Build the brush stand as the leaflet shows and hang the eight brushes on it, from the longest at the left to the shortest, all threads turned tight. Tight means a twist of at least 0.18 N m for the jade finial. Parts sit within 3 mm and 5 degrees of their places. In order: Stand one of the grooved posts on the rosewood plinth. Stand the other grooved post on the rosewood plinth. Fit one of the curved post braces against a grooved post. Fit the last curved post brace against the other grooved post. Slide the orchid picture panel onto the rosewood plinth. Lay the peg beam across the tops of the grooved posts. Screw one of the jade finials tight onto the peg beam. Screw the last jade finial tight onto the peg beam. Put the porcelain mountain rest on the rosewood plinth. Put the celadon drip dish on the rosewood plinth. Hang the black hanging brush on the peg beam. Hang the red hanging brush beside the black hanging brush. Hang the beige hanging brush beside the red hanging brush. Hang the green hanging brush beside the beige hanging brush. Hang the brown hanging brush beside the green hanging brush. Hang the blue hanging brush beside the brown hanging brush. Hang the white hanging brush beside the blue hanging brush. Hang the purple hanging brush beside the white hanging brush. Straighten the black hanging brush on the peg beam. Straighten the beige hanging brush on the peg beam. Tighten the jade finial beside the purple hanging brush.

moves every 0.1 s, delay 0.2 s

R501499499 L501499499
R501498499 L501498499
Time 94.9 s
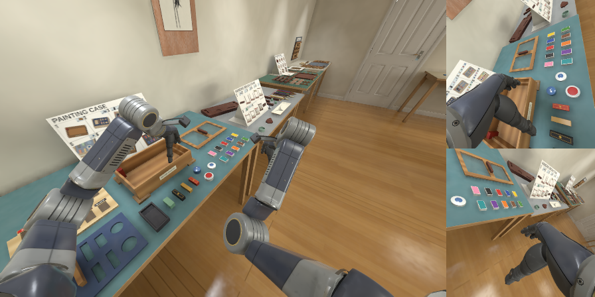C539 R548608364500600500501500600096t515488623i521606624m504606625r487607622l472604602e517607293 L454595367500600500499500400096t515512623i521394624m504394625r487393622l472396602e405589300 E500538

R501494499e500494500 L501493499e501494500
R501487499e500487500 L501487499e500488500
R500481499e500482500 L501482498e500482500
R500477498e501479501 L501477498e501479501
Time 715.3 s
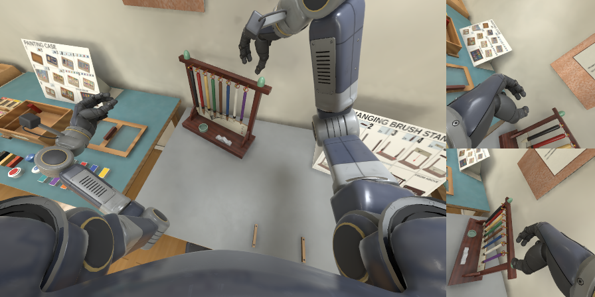C558 R525561360504598519455485588036t515521624i524573625m506572625r490540566l478539560e578578313 L407588354566503575575497434021t515471624i524435625m506435625r490459566l479461560e444634262 E500557

R517509514493515503500e513490497
R516509513493514503500e513489497
R514507511494512503500e510488498
R510505508495510502500e505493499
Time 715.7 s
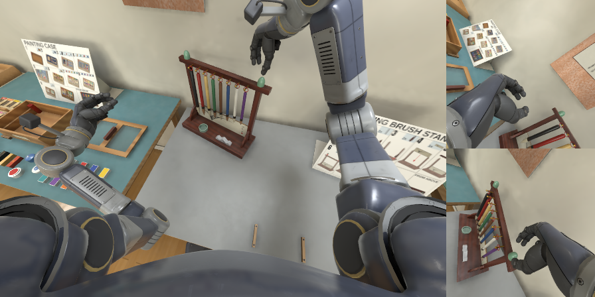C558 R533566366502600506478494597036t515521624i524573625m506572625r490540566l478539560e584573312 L407588354566503575575498434021t515471624i524435625m506435625r490459566l479461560e444634261 E500557

R506502504497506501500
hold
hold
hold
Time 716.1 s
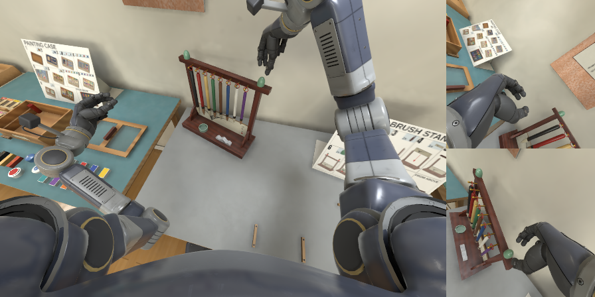C558 R536568369500600499490501599036t515521624i524573625m506572625r490540566l478539560e585571312 L407588354566503575575498434021t515471624i524435625m506435625r490459566l479461560e444634261 E500557

hold
R500505499
R499510499501500500500
R499512499
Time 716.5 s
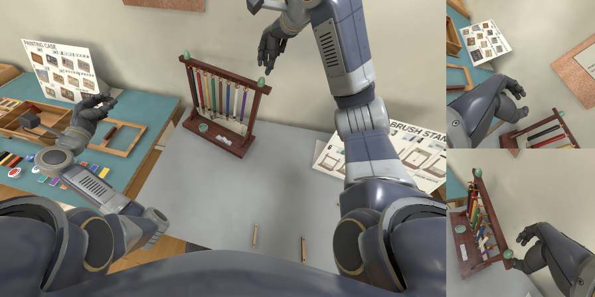C558 R536568369500600500490500599036t515521624i524573625m506572625r490540566l478539560e585572311 L407588354566503575575498434021t515471624i524435625m506435625r490459566l479461560e444634261 E500557

R500512498
R500512498
R500511499
R500511499
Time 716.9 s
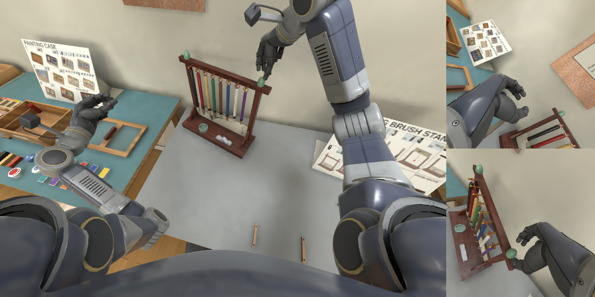C558 R536573369500600500490500599036t515521624i524573625m506572625r490540566l478539560e586575311 L407588354566503575575497434021t515471624i524435625m506435625r490459566l479461560e444634261 E500557

R501510499
R501509499
R500507499
R500503499
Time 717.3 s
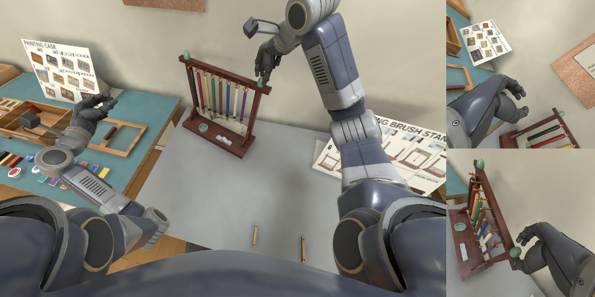C558 R536579369500600500490500600036t515521624i524573625m506572625r490540566l478539560e586580309 L407588354566503575575498434021t515471624i524435625m506435625r490459566l479461560e444634262 E500557

hold
hold
Rt500506500i500495500m500495500
hold
Rt500505500i500495500m500495500
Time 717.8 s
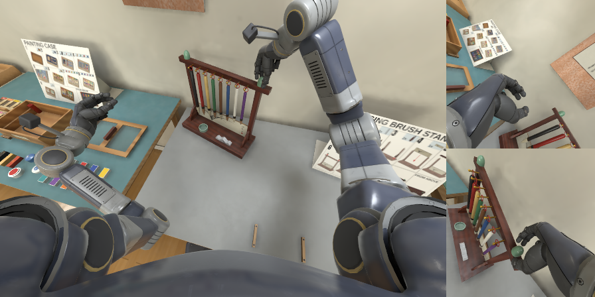C558 R536580369500600500490500599036t515521624i524573625m506572625r490540566l478539560e586581309 L407588354566503575575498434021t515471624i524435625m506435625r490459566l479461560e444634262 E500557

Rt500504500i500494500m500495500
Rt500504500m500495500
Rt500505500i499494500m500494500
Rt500499500i499494500m500500499
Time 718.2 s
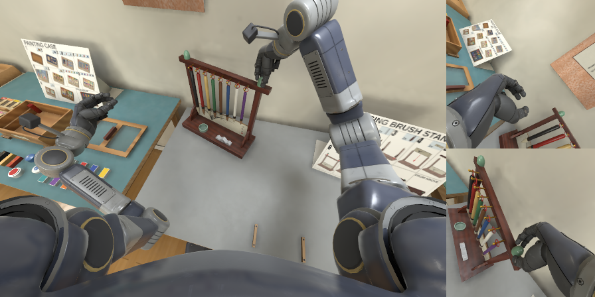C558 R536580369500600500490500599023t515527624i524566626m506566626r490540566l478539560e586581309 L407588354566503575575498434021t515471624i524435625m506435625r490459566l479461560e444634262 E500557

Rt500505498i499498499m500497498
R501500499t501511497i499497498m500495498r500501498l500501498
Rt501511498m500496499r500500498l501500498
R501500500t500502500i500498500m500499500r500499500l501500500
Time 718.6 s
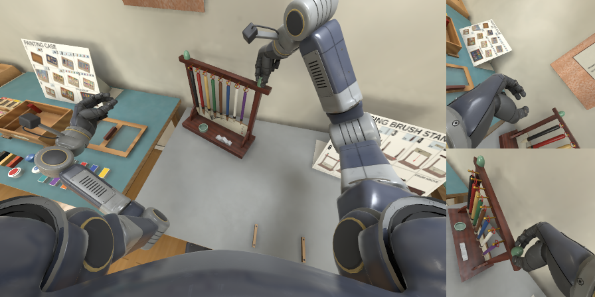C558 R536580369500600500490500599021t515527625i524562626m506564625r490540566l478539560e586580309 L407588354566503575575497434021t515471624i524435625m506435625r490459566l479461560e444634261 E500557

Rt500497501i500500501m500501500r500500502l500500501
R501500499t500496500i500501501m500503500
Rt500495500i500503500m500504500l500500501
Rt500495500i500504500m500505500
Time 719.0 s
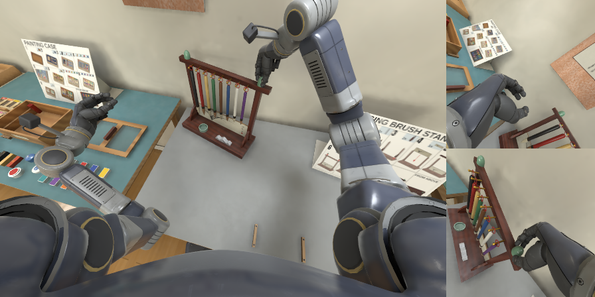C558 R536580369500600500490500599021t515527625i524563626m507564626r490540566l479539559e586580309 L407588354566503575575498434021t515471624i524435625m506435625r490459566l479461560e444634262 E500557

Rt500496500i500509500m500505500
Rt500499500i500506500
Ri500503499
hold
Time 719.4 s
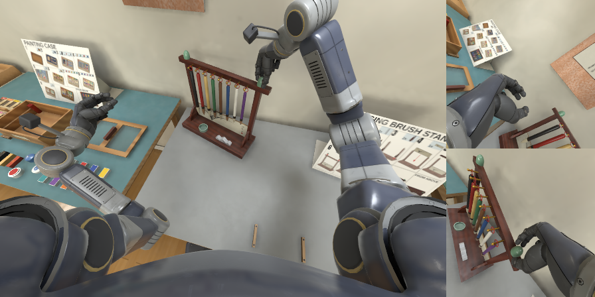C558 R536580369500600500490500599034t515521625i524570626m507571625r490540567l479539560e586581309 L407588354566503575575498434021t515471624i524435625m506435625r490459566l479461560e444634261 E500557

hold
hold
hold
Rt500507499i500496500m500495500
